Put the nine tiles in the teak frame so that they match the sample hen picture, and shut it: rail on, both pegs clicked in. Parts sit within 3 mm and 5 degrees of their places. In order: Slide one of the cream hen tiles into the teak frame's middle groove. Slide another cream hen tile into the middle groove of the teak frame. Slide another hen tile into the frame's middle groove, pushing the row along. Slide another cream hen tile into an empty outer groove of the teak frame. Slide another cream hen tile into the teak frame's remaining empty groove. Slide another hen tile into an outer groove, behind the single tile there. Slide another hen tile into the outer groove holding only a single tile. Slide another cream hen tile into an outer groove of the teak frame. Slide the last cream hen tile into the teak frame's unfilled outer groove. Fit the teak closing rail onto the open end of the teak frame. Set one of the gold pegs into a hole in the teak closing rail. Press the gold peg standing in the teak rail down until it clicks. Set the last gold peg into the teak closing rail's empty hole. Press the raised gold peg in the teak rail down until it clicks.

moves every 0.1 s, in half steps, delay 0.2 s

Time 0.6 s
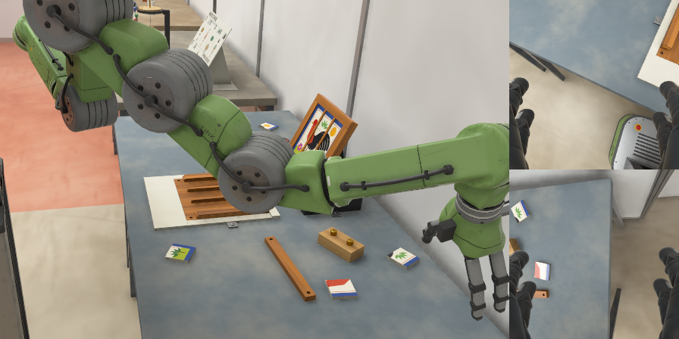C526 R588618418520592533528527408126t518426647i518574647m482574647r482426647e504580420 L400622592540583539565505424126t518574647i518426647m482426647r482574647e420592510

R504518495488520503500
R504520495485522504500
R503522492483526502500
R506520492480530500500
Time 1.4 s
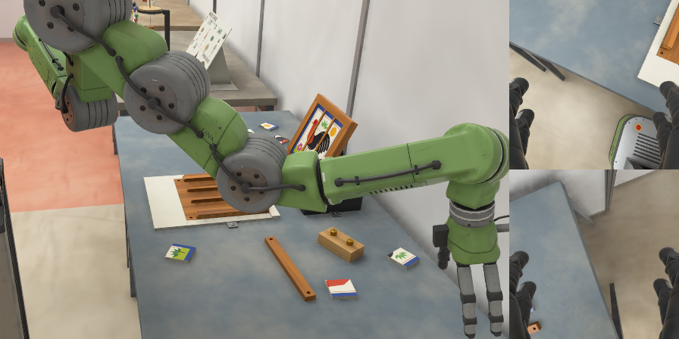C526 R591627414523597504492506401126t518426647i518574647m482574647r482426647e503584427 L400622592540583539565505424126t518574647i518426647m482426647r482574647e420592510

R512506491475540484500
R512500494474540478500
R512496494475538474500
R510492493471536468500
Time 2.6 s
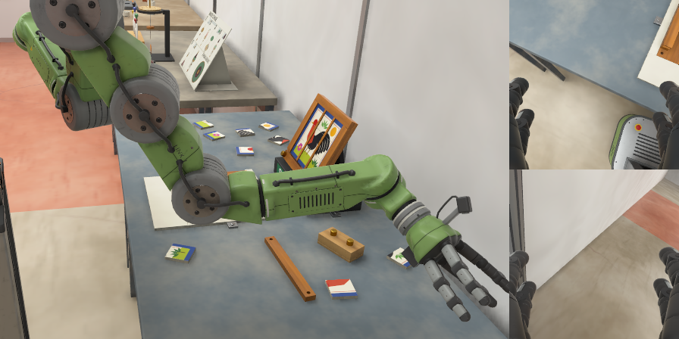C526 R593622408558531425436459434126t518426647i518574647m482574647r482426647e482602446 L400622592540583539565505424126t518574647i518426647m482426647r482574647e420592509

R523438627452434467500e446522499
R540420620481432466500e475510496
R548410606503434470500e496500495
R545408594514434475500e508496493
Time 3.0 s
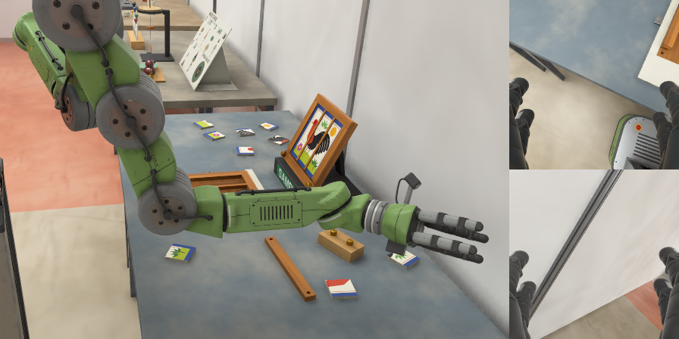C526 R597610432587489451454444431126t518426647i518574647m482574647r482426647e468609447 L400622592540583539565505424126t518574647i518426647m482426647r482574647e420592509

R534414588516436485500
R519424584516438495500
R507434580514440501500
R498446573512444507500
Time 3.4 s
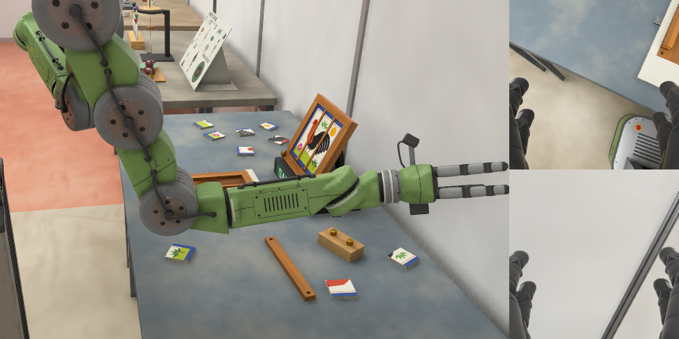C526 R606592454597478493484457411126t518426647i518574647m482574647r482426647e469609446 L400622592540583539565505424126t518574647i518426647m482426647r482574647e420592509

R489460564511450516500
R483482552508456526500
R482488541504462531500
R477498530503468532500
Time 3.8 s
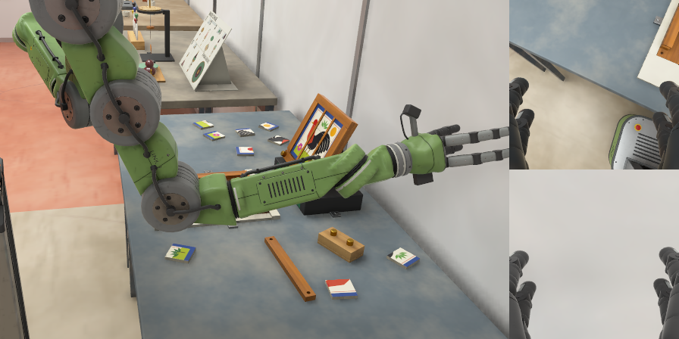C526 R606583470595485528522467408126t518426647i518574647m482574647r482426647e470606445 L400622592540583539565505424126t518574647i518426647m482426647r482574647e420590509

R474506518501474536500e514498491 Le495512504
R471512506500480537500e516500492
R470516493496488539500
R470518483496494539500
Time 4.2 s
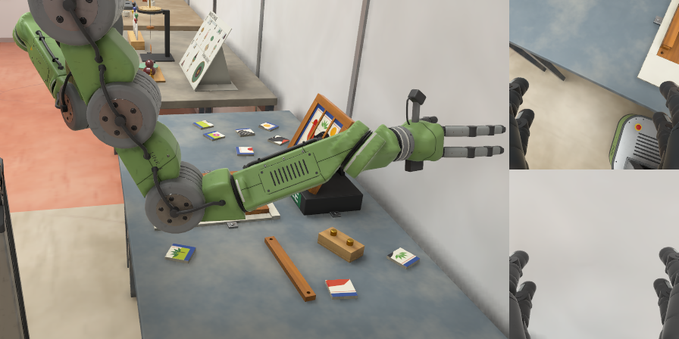C526 R601585477587507548548478415126t518426647i518574647m482574647r482426647e473605443 L400622592540583539565505424126t518574647i518426647m482426647r482574647e420591509

R471522476494500538500
R471524468494504538500
R470520463494508535500
R471520458493512532500
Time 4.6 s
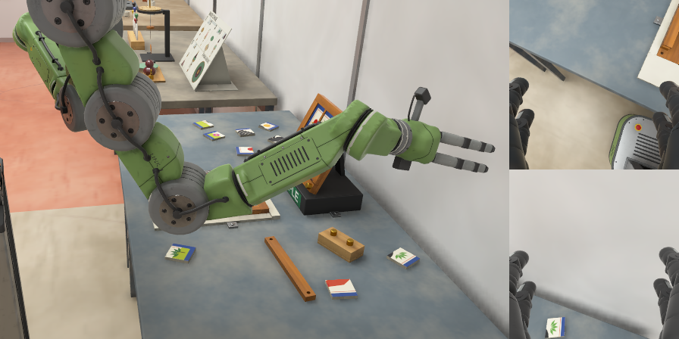C526 R594590473581532550555490417126t518426647i518574647m482574647r482426647e475605442 L400622592540583539565505424126t518574647i518426647m482426647r482574647e420592510

R471516456493514530500
R472514457492516527500
R474512455492516524500
R475508456492516521500
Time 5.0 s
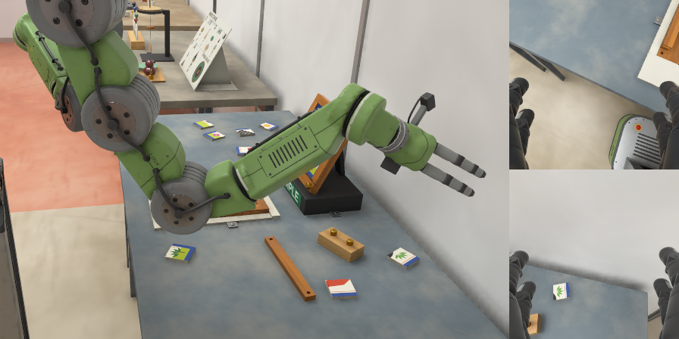C526 R589595465576550542550498413126t518426647i518574647m482574647r482426647e476604440 L400622592540583539565505424126t518574647i518426647m482426647r482574647e420592510

R477506460493516520500
R479504464495514516500
R483502470496512512500
R486502475496510509500
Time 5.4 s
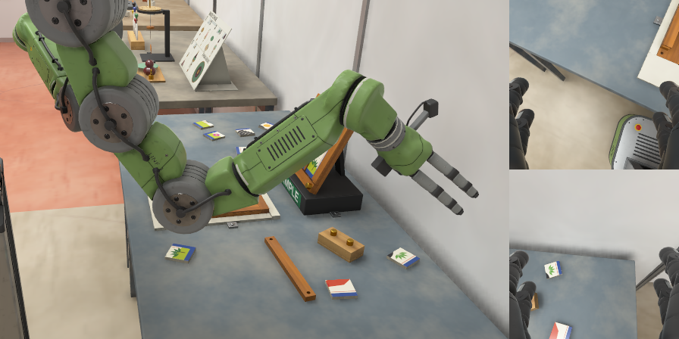C526 R583598454570565529538500407126t518426647i518574647m482574647r482426647e477603439 L400622592540583539565505424126t518574647i518426647m482426647r482574647e420592509

R488500479497510508500
R491498486496506505500
R493498492498504503500
hold
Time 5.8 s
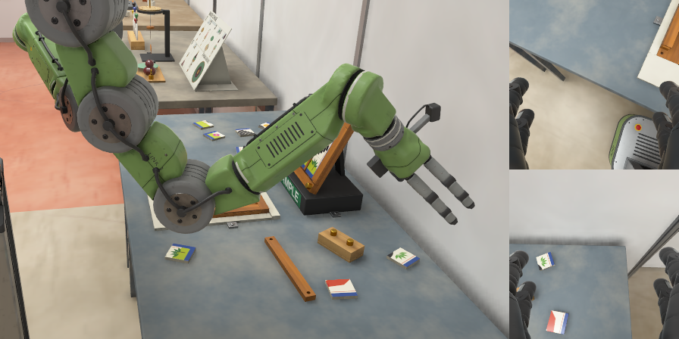C526 R581598448568570522531501405126t518426647i518574647m482574647r482426647e478602439 L400622592540583539565505424126t518574647i518426647m482426647r482574647e420592509

hold
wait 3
R496496502
hold
hold
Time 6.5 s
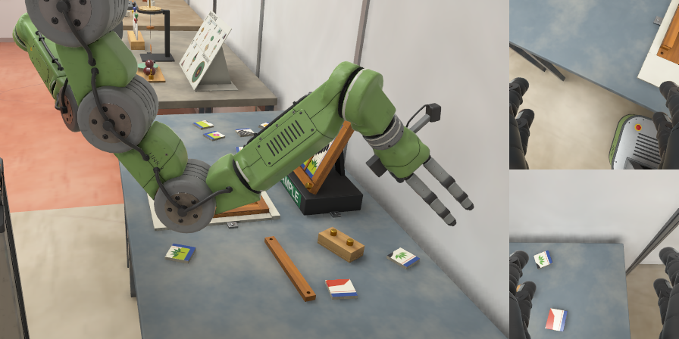C526 R580598448567571521529500404126t518426647i518574647m482574647r482426647e478602439 L400622592540583539565505424126t518574647i518426647m482426647r482574647e420592509

hold
R497502500 L497504500
R497514500e500514500 L497514500e500516500
R497528500e501532498 L497530500e499532502
R497542500e500542500 L499542502e500542500
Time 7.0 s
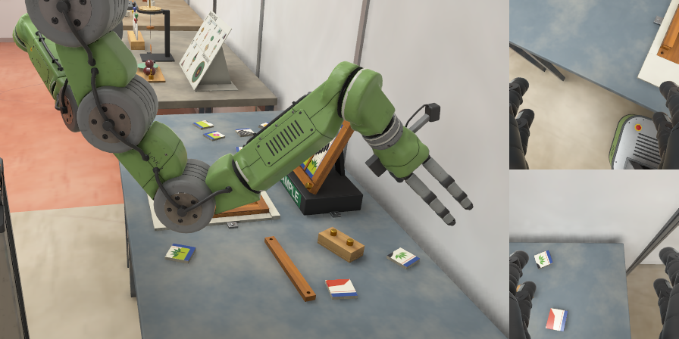C526 R580599448568571521530500404126t518426647i518574647m482574647r482426647e478602439 L400622592540583539565505424126t518574647i518426647m482426647r482574647e420592509

R498550499e496544499 L499550502e501544498
R497550500e496544499 L497550500e501544498
R497542500e500544500 L497544500e500542500
R497540500e500544500 L497544500e500544500
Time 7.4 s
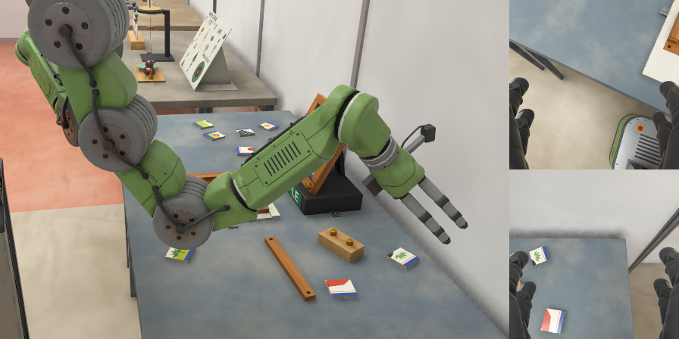C526 R580609448567571521530500404126t518426647i518574647m482574647r482426647e477610439 L400632592540583539564505424126t518574647i518426647m482426647r482574647e420600509

R497540500e500542500 L498542499e500544500
R497540500e500542500 L498542499e500542500
R497540500e500542500 L497542500e500542500
R498540499e501542498 L497542500e500542500
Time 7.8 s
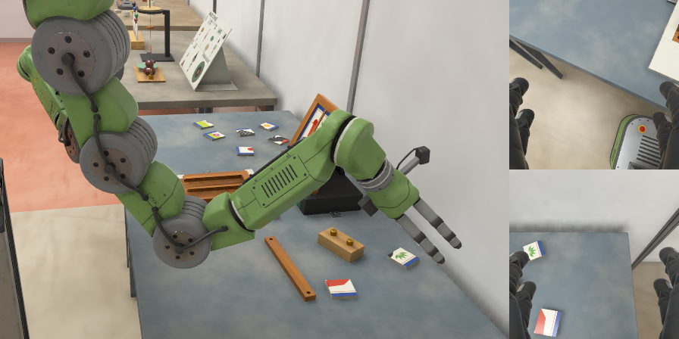C526 R580618448567571521529500404126t518426647i518574647m482574647r482426647e477620439 L400642592540583539564505424126t518574647i518426647m482426647r482574647e420610509

R498538499e503542500 L499540502e500542500
R497534500e506540499 L500534500e499540502
R497524500e507534500 L498524499e499534502
L497510500
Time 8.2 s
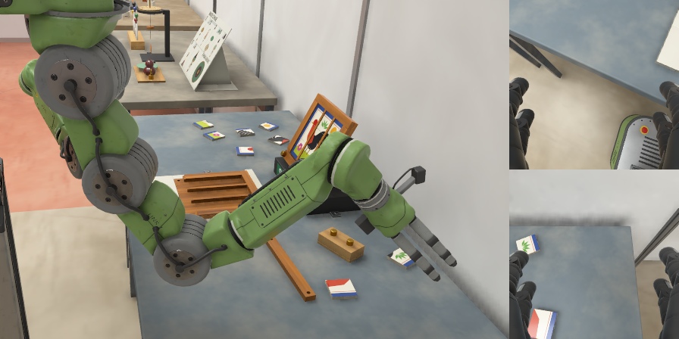C526 R580627448567571521529500404126t518426647i518574647m482574647r482426647e477629439 L400651592540583539565505424126t518574647i518426647m482426647r482574647e420619509

hold
hold
hold
hold
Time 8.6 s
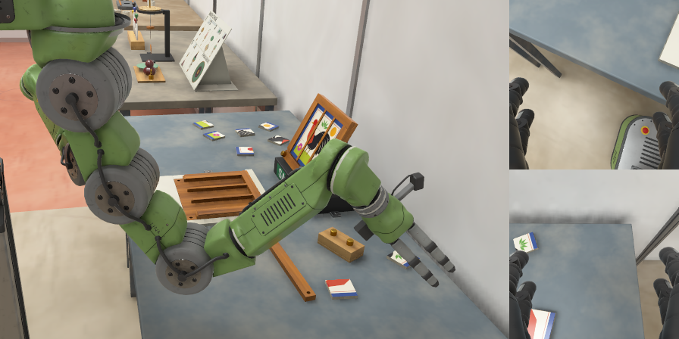C526 R580629448568571521529500404126t518426647i518574647m482574647r482426647e478633439 L400652592540583539564505424126t518574647i518426647m482426647r482574647e420623510

hold
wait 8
R504514518500496500500t500503500i500497500m500497500r500503500
R511530538500494500500t500508500i500492500m500492500r500508500
R520538570500490500500t500512500i500488500m500488500r500512500
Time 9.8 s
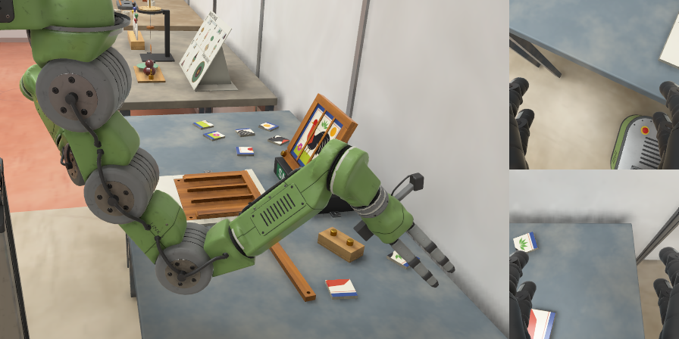C526 R580629448567571521529500404126t518426647i518574647m482574647r482426647e478633439 L400653592540583539565505424126t518574647i518426647m482426647r482574647e420623510

R530538597500484500500t500510500i500489500m500489500r500511500
R535538614498482499500t500507500i500489500m500489500r500511500
R537536618500480497500t500506500i500489500m500489500r500511500
R536536619501478498500t500505500i500489500m500489500r500511500
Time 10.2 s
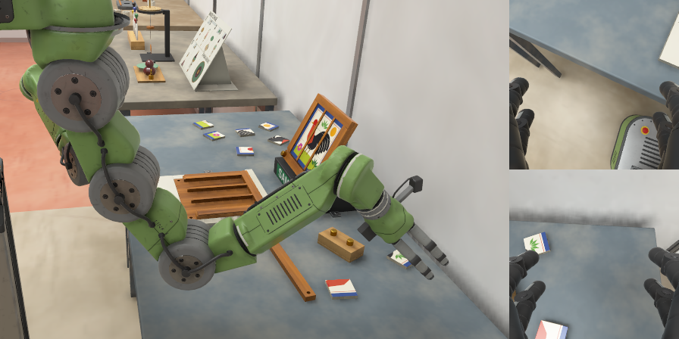C526 R585637462565571526537500407107t518438647i518561647m482561647r482439647e479633443 L400653592540583539565505424126t518574647i518426647m482426647r482574647e420623509

R537536618501478498500t500506500i500489500m500489500r500511500
R535538614501476498500t500507500i500496500m500496500r500504500
R532538604501476498500t500508500i500496500m500496500r500504500
R523538577501478498500t500509498i500497498m500496498r500503498
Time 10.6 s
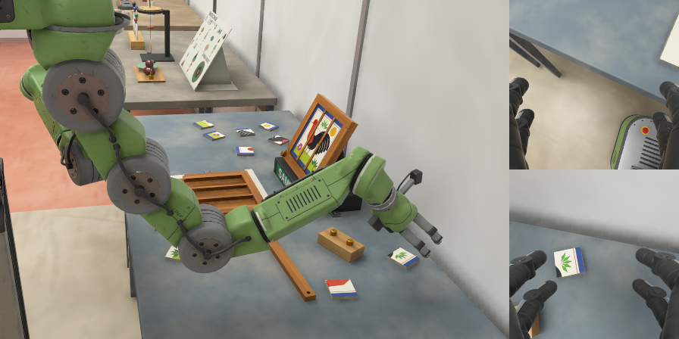C526 R593645487561571535551500414087t518446647i518548647m482548647r482452647e485629451 L400653592540583539565505424126t518574647i518426647m482426647r482574647e420623510

R512532547501482498500t500501500i500493500m500493500r500507500
R504518521t500510500i500479497m500479497r500521497
Rt500501500i500500499m500500499r500500499
Rt500506499i500495498m500495498r500505498
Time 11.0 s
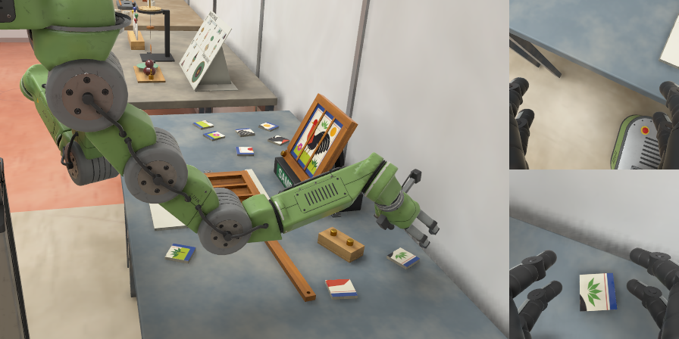C526 R599654505554571545563500423072t518455646i518543646m482542646r482457646e492624456 L400653592540583539565505424126t518574647i518426647m482426647r482574647e420623510

Rt500498499i500510500m500510500r500490500
hold
hold
Rm500503500
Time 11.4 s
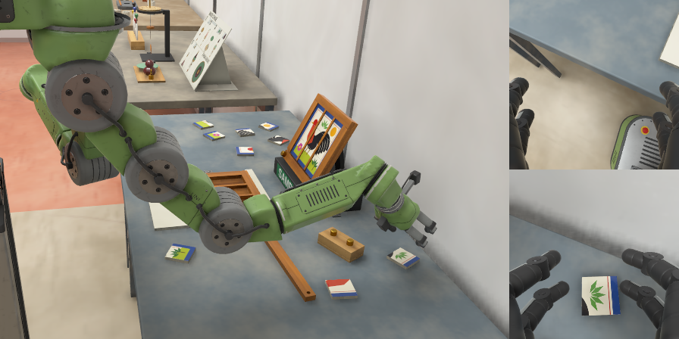C526 R599654506554571545564500423060t518459646i518536645m482535645r482464645e492624456 L400653592540583539565505424126t518574647i518426647m482426647r482574647e420623510

R500500500
hold
hold
hold
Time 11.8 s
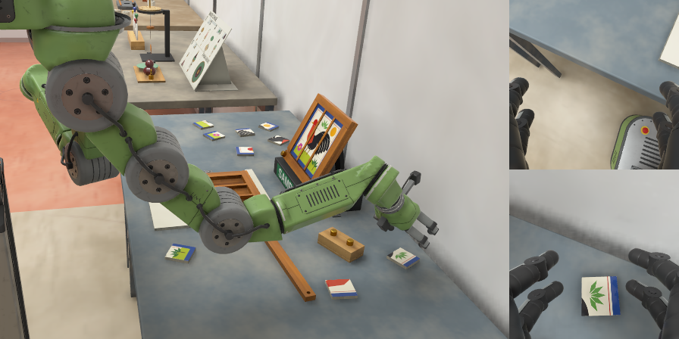C526 R599654506554571546564500423069t518457646i518542645m482542645r482458645e492624456 L400653592540583539565505424126t518574647i518426647m482426647r482574647e420623510

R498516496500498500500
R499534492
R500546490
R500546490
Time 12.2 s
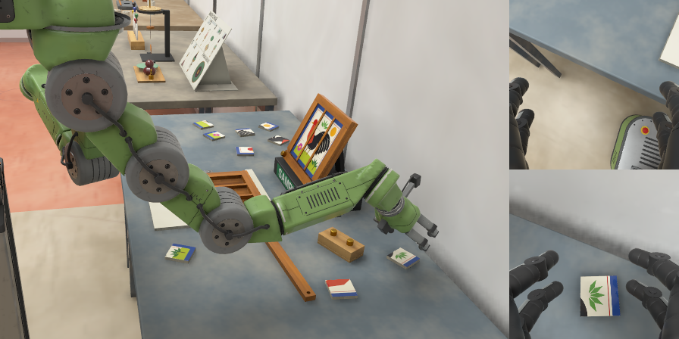C526 R599657505554571546565500424069t518457646i518542645m482542645r482458645e492624456 L400653592540583539565505424126t518574647i518426647m482426647r482574647e420623510

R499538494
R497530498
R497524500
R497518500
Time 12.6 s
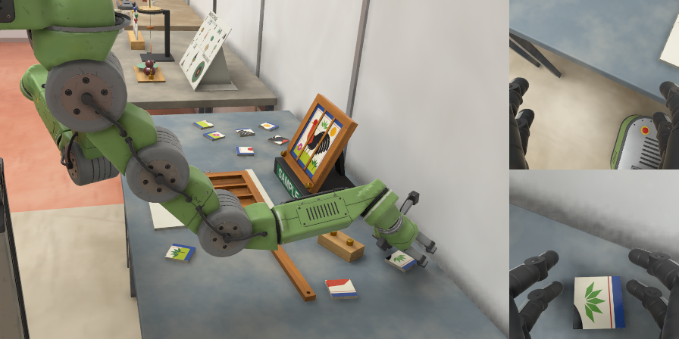C526 R600665504554571546565500424069t518457646i518542645m482542645r482458645e491625455 L400653592540583539565505424126t518574647i518426647m482426647r482574647e420623510

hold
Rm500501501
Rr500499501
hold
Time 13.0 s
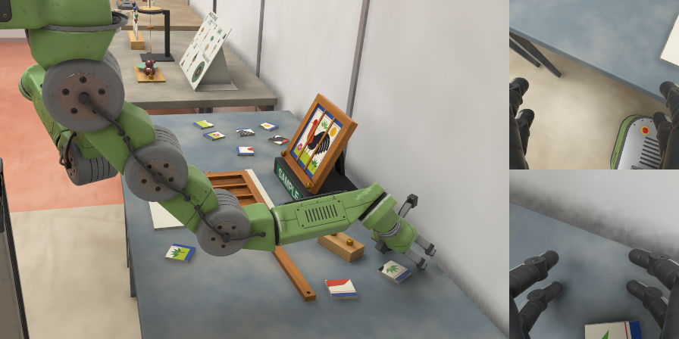C526 R600667504555570546565500424069t518457646i518542645m482543645r482458645e491624455 L400653592540583539565505424126t518574647i518426647m482426647r482574647e420623510

R497516500
R497498500
R497478498499500502500
R505460484499508502500r500499501
R512454464500518500500
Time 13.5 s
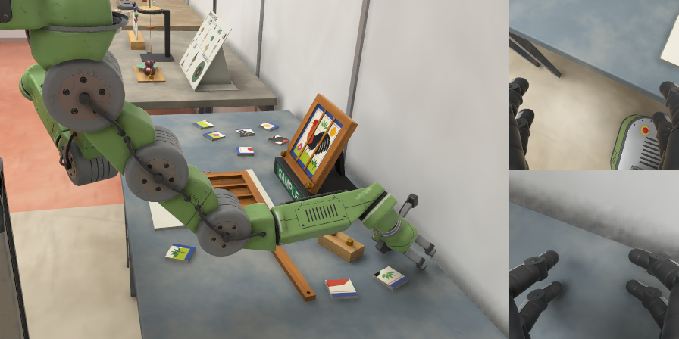C526 R600667504554571546565500424069t518457646i518542645m482543645r482457645e491625455 L400653592540583539565505424126t518574647i518426647m482426647r482574647e420623509

R519470442500528500500r500501500
R525488426500534500500
R529498422500538500500
R530500420498540499500
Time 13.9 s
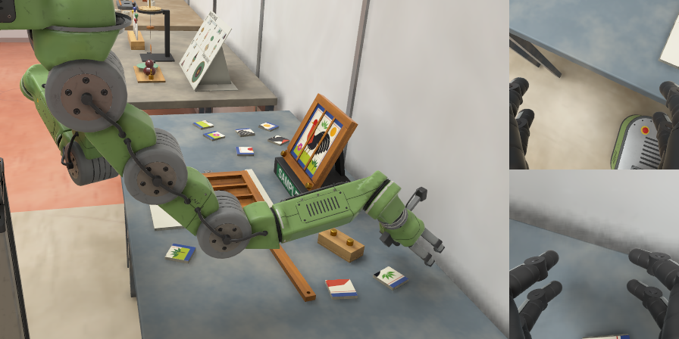C526 R603660496559571539555500417069t518457646i518542645m482544646r482456646e491625454 L400653592540583539565505424126t518574647i518426647m482426647r482574647e420623510

R530498420498540499500
R528500426498538499500
R520514443498530499500
R512530461500520500500
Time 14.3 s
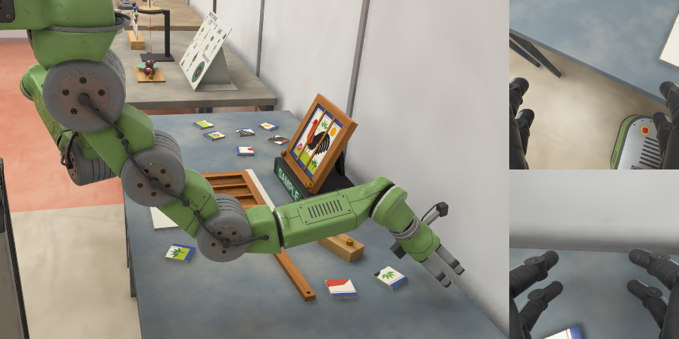C526 R610660478567571521529500404069t518457646i518542645m482544646r482457646e492625451 L400653592540583539565505424126t518574647i518426647m482426647r482574647e420623510

R504534481
R499530494
R497526500498500499500
R498518503
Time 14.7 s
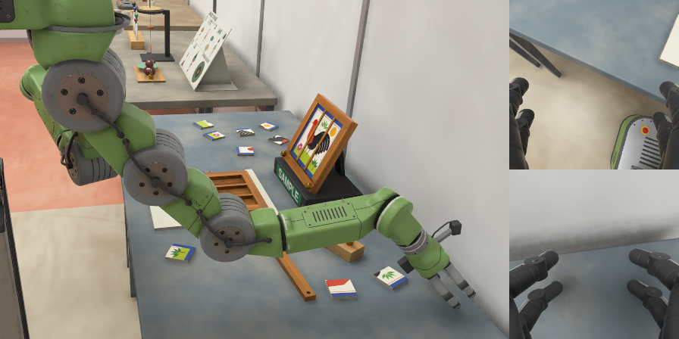C526 R613665469569571510514501401069t518457646i518542645m482544646r482457646e493624450 L400653592540583539565505424126t518574647i518426647m482426647r482574647e420623510

R496520502m500499500
Rr500499500
hold
Rm500498500
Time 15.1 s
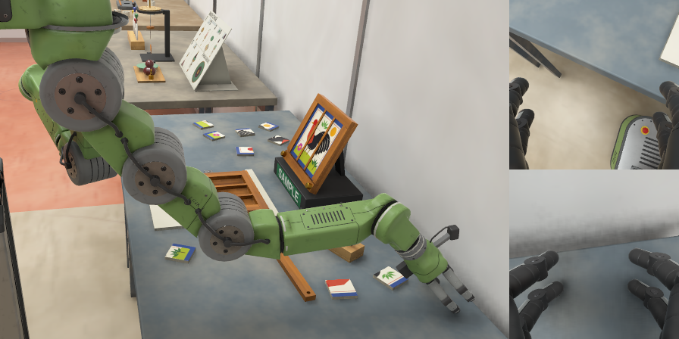C526 R613667469571570510514500401069t518457646i518542645m482544645r482458645e494624450 L400653592540583539565505424126t518574647i518426647m482426647r482574647e420623510

R496514499
R496496499m500497501
R492476501r500499501
R479458512500488500500 L498500499
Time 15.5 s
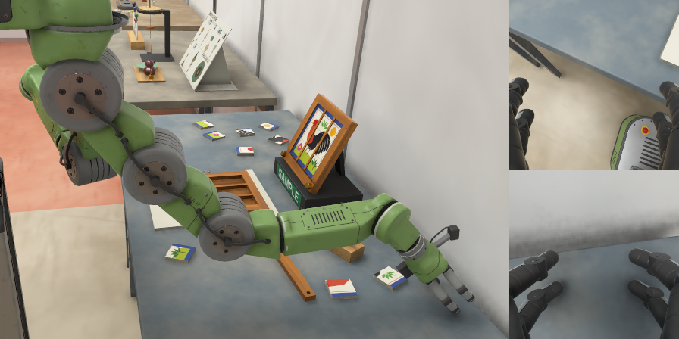C526 R613667469570570510514500401069t518457646i518542645m482544645r482458645e494624450 L400653592540583539565505424126t518574647i518426647m482426647r482574647e420623509

R459456522501476498500m500501500
R439472532500466500500
R426488539500458500500
R422498544500454500500
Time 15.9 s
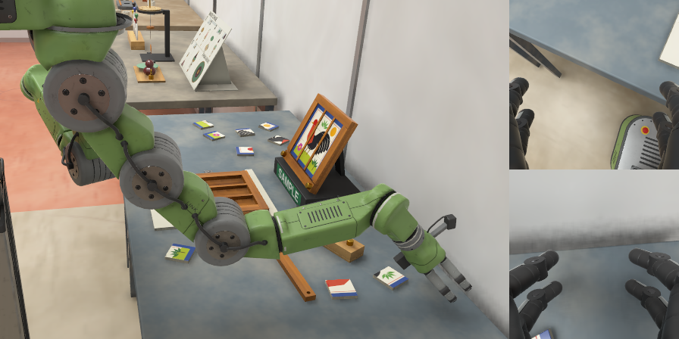C526 R609661472569571516522500403069t518457646i518542645m482542646r482456646e490626449 L400653592540583539565505424126t518574647i518426647m482426647r482574647e420623510

R426502542500454500500
R439516534502464501500
R458528523502474501500
R476534512502484501500
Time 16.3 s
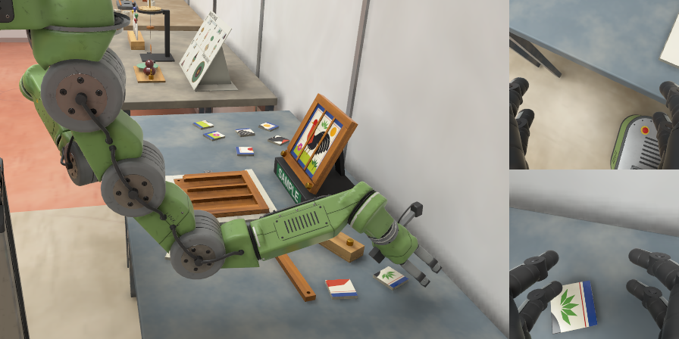C526 R593660481561571535551499414069t518457646i518543645m482543646r482457646e480632447 L400653592540583539565505424126t518574647i518426647m482426647r482574647e420623510

R490532503
R497528500
R497520500
Rr500501500
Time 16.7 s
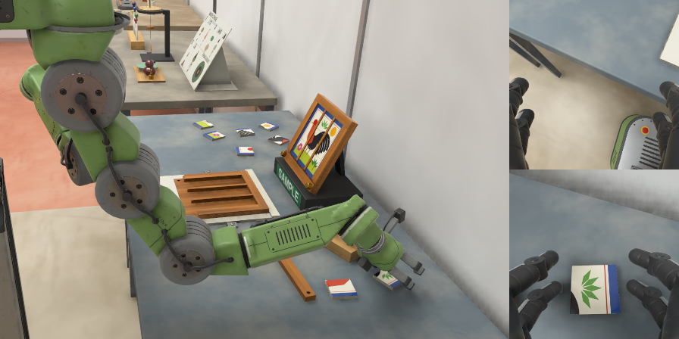C526 R587666484556571543561500421069t518457646i518543645m482543646r482457646e477634446 L400653592540583539565505424126t518574647i518426647m482426647r482574647e420623510

R497520500
Rr500501500
hold
R496518499
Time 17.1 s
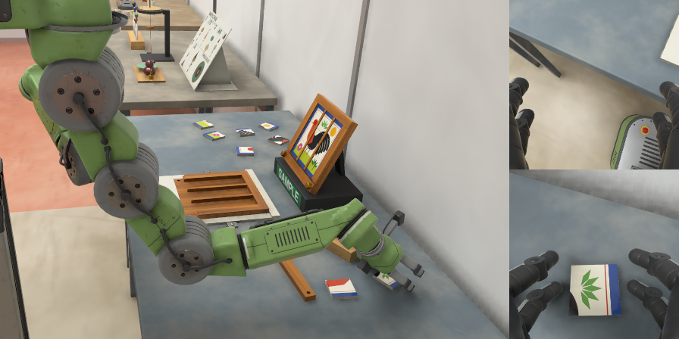C526 R587667484556570544561500421069t518457646i518543645m482543645r482456645e477634446 L400653592540583539565505424126t518574647i518426647m482426647r482574647e420623509

R496514499
R496512499
R496510499r500502501
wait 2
Rt500504494i500495493m500494493r500506493
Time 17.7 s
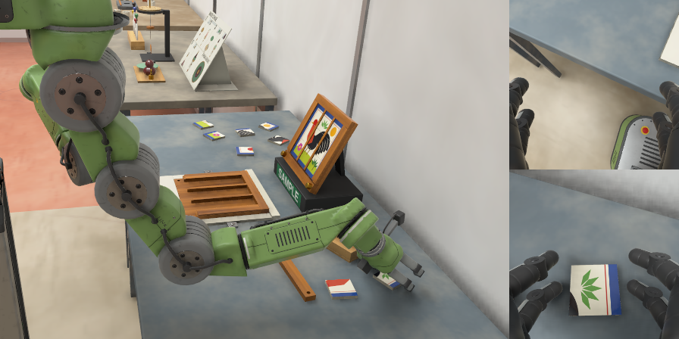C526 R587667484556570544561500421069t518457646i518543645m482543645r482456645e477634446 L400653592540583539565505424126t518574647i518426647m482426647r482574647e420623509

Rt500509489i500489486m500488486r500512486
Rt500511487i500489487m500487487r500512487
Rt500509491i500491492m500490492r500510492
Ri500497498m500503503r500497503
Ri500497499
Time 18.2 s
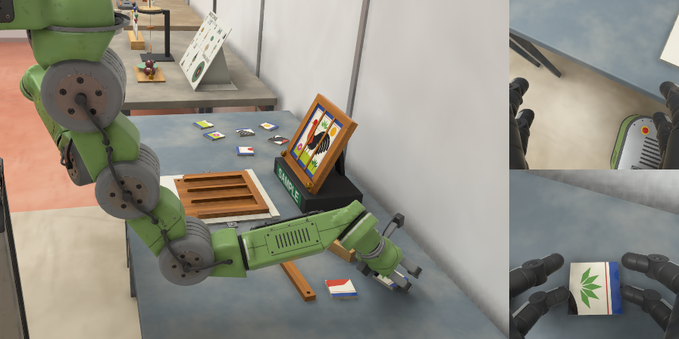C526 R587669484555571543561500421049t518467635i518532633m482533634r482467634e477635446 L400653592540583539565505424126t518574647i518426647m482426647r482574647e420623509

Rt500502500i500499500m500502502r500497502
Rt500495505i500495498m500493494r500507494
Rt500500503i500492498m500484492r500516492
Rt500503497i500488497m500485493
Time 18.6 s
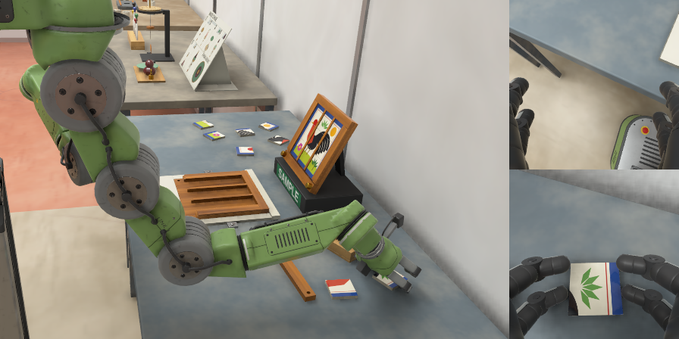C526 R587669484556571543561500421040t518471631i518528631m482536636r482465636e476635446 L400653592540583539565505424126t518574647i518426647m482426647r482574647e420623510

Rt500503495i500492499m500490497r500511497
Rt500502496i500495499m500489496r500512496
R497490500i500497500m500488496
R497474500i500498499m500487495r500513495
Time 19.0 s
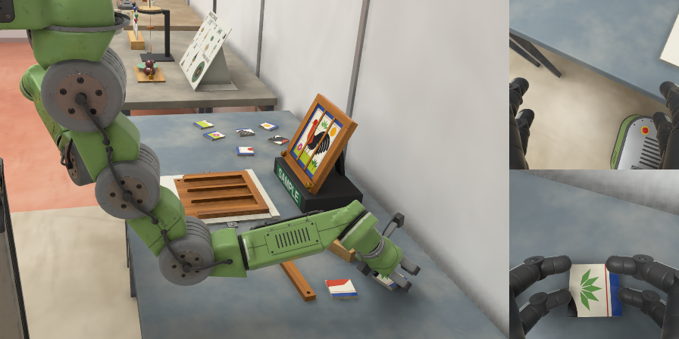C526 R587668484556571543561500421028t518473631i518517628m482531632r482469632e477635446 L400653592540583539565505424126t518574647i518426647m482426647r482574647e420623510

R489450504500498500500t500501500i500497499m500486495r500514495
R472432511500490500500t500502500m500485495r500515495
R443432522500480500500t500500501i500512503m500495499r500505499
R413444533500470500500m500494498r500506498
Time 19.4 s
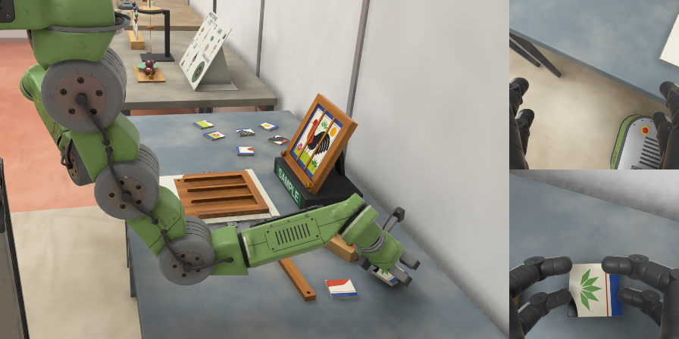C526 R586663485555571544562500421024t518474629i518514627m482531632r482469632e477634447 L400653592540583539565505424126t518574647i518426647m482426647r482574647e420623510

R394458541500464500500t500499501m500493498r500507498
R386468545500460500500r500508498
R385476547500458500500m500492497r500509497
R385482547502456501500m500491497
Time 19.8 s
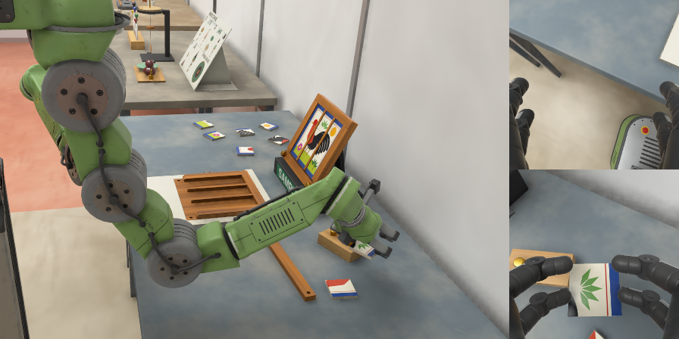C526 R569652491546571553576499435035t518474630i518525630m482531632r482469632e470636446 L400653592540583539565505424126t518574647i518426647m482426647r482574647e420623510

R386486549500454503500m500490497r500510496
R386490552500450503500m500489496r500511496
R388492556500448503500m500488496r500512496
R392492561502446501500m500487496r500513495
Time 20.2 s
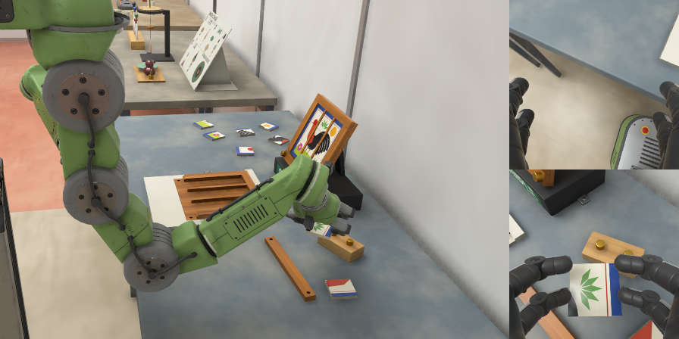C526 R545648502528571565592499461036t518474630i518526630m482531632r482469632e460639446 L400653592540583539565505424126t518574647i518426647m482426647r482574647e420623509

R392494564502444501500
R391498566499444502500m500486495r500514495
R390500563499444502500m500485494r500515494
R390502557502444501500m500484494r500516494e496502515
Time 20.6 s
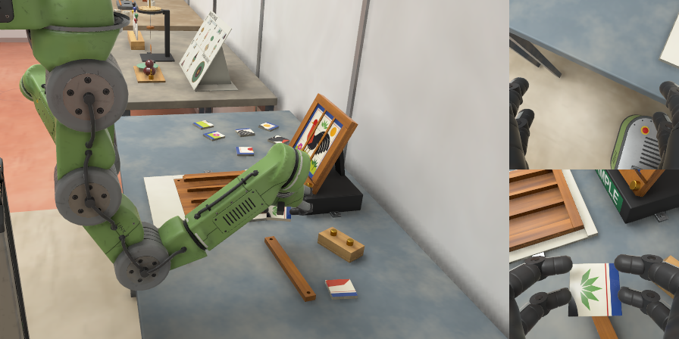C526 R521646514502571571600499498036t518474630i518526630m482531632r482469632e456639447 L400653592540583539565505424126t518574647i518426647m482426647r482574647e420623509

R386504549502444501500e494502515
R380506543500444503500m500482493r500517493e491500516
R382510531500444503500r500518492e490498513
R386516519500442503500m500481492r500519492e490500513
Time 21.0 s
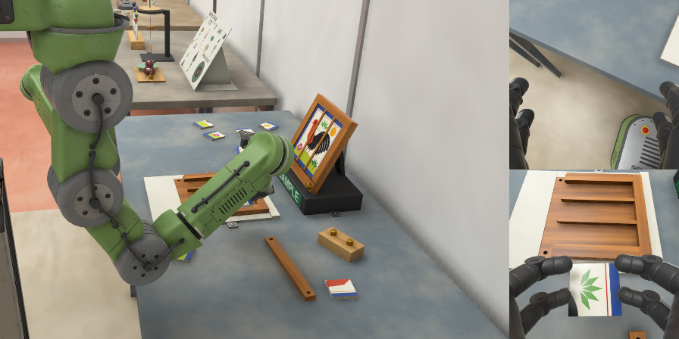C526 R497647527475571565593499537036t518474630i518526630m482531632r482469632e454639450 L400653592540583539565505424126t518574647i518426647m482426647r482574647e420624510

R402518507502446501500m500480492
R432516497500456500500m500480491r500520491
R460512493499470502500m500479491r500521491
R484506495500486503500m500478490r500522490
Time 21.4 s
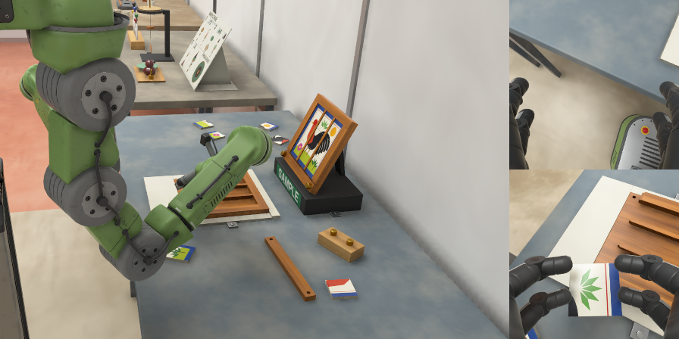C526 R472650531451571550571499570036t518474630i518526630m482531632r482469632e452639453 L400653592540583539565505424126t518574647i518426647m482426647r482574647e420623509

hold
Rm500477489r500523489
Rm500476489r500524489
Rm500475488r500524488 B499502497
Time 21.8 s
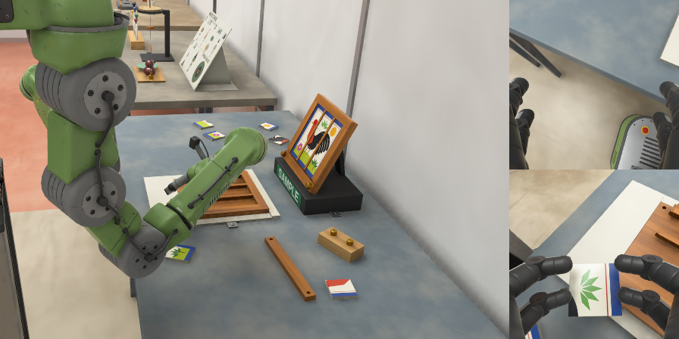C526 R467652530444571543561500579036t518474630i518526630m482531632r482469632e452638453 L400653592540583539565505424126t518574647i518426647m482426647r482574647e420623509

Rr500525488 B498509490
R497498500m500474487r500526487 B495519479
B493529467
Rm500473486r500527486 B491538457
